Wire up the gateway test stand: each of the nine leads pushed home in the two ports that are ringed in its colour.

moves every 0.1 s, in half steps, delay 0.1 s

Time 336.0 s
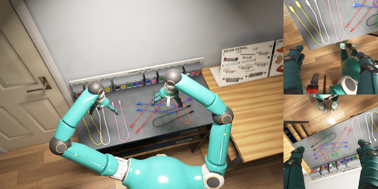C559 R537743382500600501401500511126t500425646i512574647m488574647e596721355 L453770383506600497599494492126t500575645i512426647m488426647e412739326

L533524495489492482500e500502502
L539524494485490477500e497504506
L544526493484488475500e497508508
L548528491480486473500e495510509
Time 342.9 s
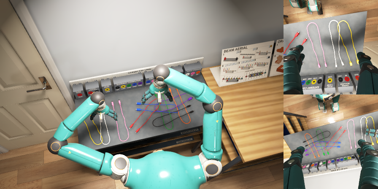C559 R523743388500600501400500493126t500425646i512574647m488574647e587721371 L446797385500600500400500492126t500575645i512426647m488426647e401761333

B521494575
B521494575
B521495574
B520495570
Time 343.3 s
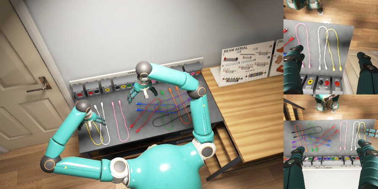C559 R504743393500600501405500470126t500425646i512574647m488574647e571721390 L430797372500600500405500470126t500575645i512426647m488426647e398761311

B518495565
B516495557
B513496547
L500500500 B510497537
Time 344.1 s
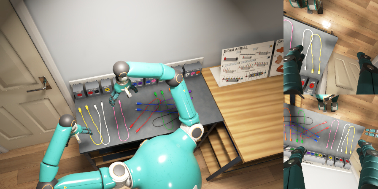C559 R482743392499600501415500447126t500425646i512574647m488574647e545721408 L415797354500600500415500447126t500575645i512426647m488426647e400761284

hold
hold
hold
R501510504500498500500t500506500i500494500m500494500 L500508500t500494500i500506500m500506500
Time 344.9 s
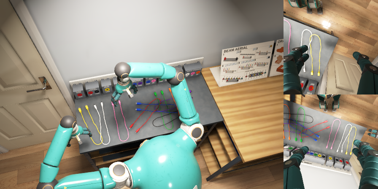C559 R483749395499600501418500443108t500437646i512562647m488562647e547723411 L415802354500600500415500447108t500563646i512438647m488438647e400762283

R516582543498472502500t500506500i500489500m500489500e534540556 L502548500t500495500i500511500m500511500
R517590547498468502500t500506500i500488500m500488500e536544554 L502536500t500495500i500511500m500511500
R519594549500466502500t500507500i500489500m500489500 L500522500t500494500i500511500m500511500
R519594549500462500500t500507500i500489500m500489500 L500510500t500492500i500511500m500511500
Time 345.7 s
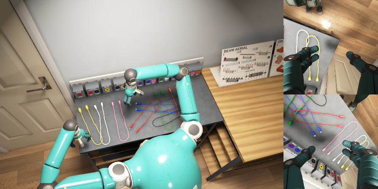C559 R490788416498600498456498410064t500454646i512535647m488535647e560745434 L415812354500600500415500447064t500546646i512465647m488465647e400764282

R519592549500462502500t500509500i500488500m500488500e534558530 Lt500491500i500512500m500512500
R519596549498462502500t500512500i500494500m500494500e530560527 Lt500489500i500506500m500506500
R518592551500464502500t500512500i500494500m500494500e529550521 Lt500488500i500505500m500505500
R518590551500468502500t500512500i500497500m500497500 Lt500487500
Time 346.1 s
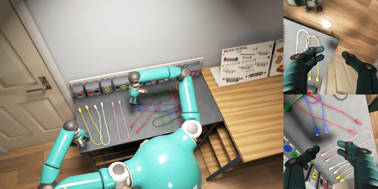C559 R494808427498600497484496401040t500466646i512523647m488523647e567758440 L415811354500600500415500447041t500534646i512476647m488476647e400763281

R519586549500474502500t500504499i500495499m500495499 Lt500496499i500505499m500505499
R515570545500482502500t500513496i500489497m500489497 Lt500487495i500511496m500511496
R514556539500488500500t500503499i500498499m500498499 Lt500497500i500500499m500500499
R510540526t500511497i500494498m500494498 Lt500498501i500497501m500497501
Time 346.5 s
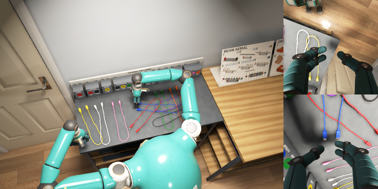C559 R498826437498600496501496400020t500479644i512516645m488516645e572768444 L415812354500600500415500447021t500522644i512484645m488484645e400763281

R507524517t500499502i500506502m500506502
R503512509
hold
Ri500502500m500502500
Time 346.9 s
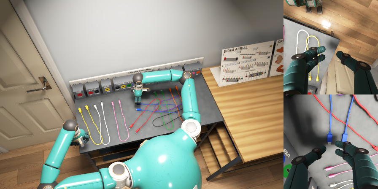C559 R499830440498600496503496400023t500480645i512519647m488519647e574771444 L415812354500600500415500447026t500523646i512479647m488479647e400763281

hold
R500500500
R502506500
R506516501
R510528502502500502500
R512538502e512512502
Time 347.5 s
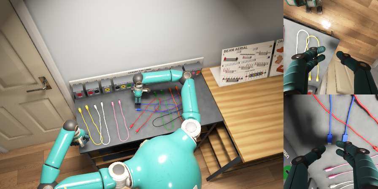C559 R499832440498600496503496400024t500479646i512520646m488520646e575772444 L415812354500600500415500447026t500523646i512479647m488479647e400763281

R510542502e510512502
R506540501
R504532501
R502522498
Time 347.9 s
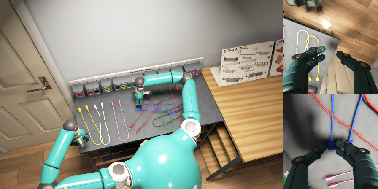C559 R501840441497600497503497400024t500479646i512520646m488520646e577775445 L415812354500600500415500447026t500523646i512479647m488479647e400763281

R500510498
R500506498
Rt500499500
hold
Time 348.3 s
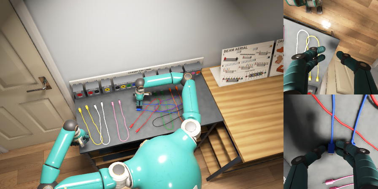C559 R501843441497600498502498400024t500479645i512520646m488520646e577776445 L415812354500600500415500447026t500523646i512479647m488479647e400763281

Rt500504500i500496500m500496500
R500506498498502500500i500495500m500495500
hold
Rt500505500i500495500m500495500
Ri500495500m500495500
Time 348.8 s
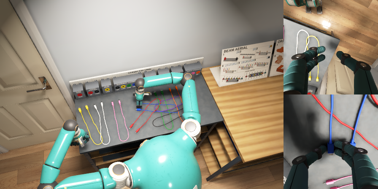C559 R501843441496600498502498400018t500481645i512516647m488516646e577776445 L415812354500600500415500447026t500523646i512479647m488479647e400763281

Rt500505500
R500506498t500501500i500499500m500499500
R500500498t500509497i500494498m500495498
R501492496t500516493i500488495m500489495
R500478498t500521490i500484493m500485493
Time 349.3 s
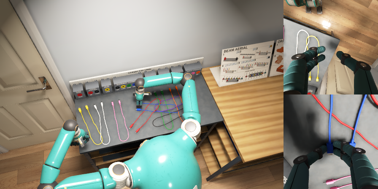C559 R501843441497600497502497400013t500483646i512513647m488513647e577776445 L415812354500600500415500447026t500523646i512479647m488479647e400764281

R500464500m500485493
R498458500t500520491i500483493m500484493
R498460500
R500470502
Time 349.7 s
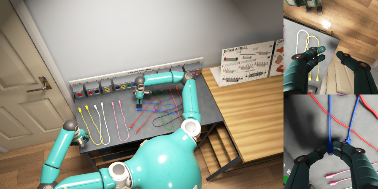C559 R501836441497600497502497400010t500485645i512513647m488512646e577774445 L415812354500600500415500447026t500523646i512479647m488479647e400763281

R500480502
R500490500
hold
hold
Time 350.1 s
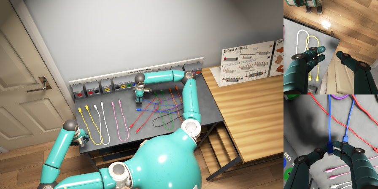C559 R501831441497600497502497400010t500485645i512513647m488512646e577772444 L415812354500600500415500447026t500523646i512479647m488479647e400763281

R500494502500502500500
R499484506500508500500
R497476508500520500500e503480496
R496474510502534500500
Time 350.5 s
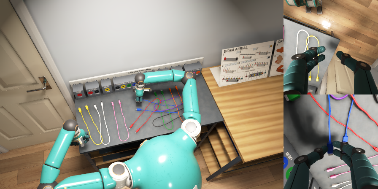C559 R501830441497600497499497400010t500485645i512513647m488512646e577771444 L415812354500600500415500447026t500523646i512479647m488479647e400763281

R496470516502548500500
R495470521502560502500
R491474529501570504500
R491484533502574502500
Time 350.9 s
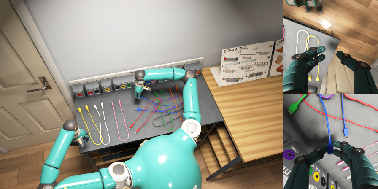C559 R500823445495600499465497406010t500485645i512512647m488512646e577767443 L415812354500600500415500447026t500523646i512479647m488479647e400763281

R490496537500576502500e490492498
R488506539499576504500e492494499
R490512539501572504500e492502501
R492520537501562504500e490508502
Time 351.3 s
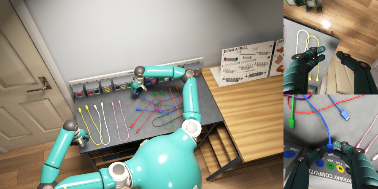C559 R498822453492600503420495440010t500485645i512512647m488512646e576765443 L415812354500600500415500447026t500523646i512479647m488479647e400763281

R491522535499546504500e490510502
R491524533500530502500e488510502
R494522527500514500500
R495514519
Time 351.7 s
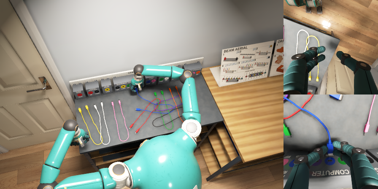C559 R496827460491600505404493472010t500485645i512512647m488512646e574767444 L415812354500600500415500447026t500523646i512479647m488479647e400763281

R498508510
hold
hold
hold
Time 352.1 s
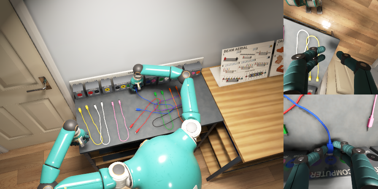C559 R495829463492600505404493474010t500485645i512512647m488512646e572769444 L415812354500600500415500447026t500523646i512479647m488479647e400763281

R497500504
R496502510502502502500
R496502512
R498500512
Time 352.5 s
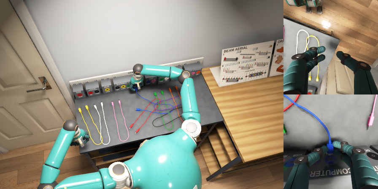C559 R495829464491599506404493475010t500485645i512512647m488512646e572769444 L415812354500600500415500447026t500523646i512479647m488479647e400763281

R496500512
R496500514
R496500514
R498498514
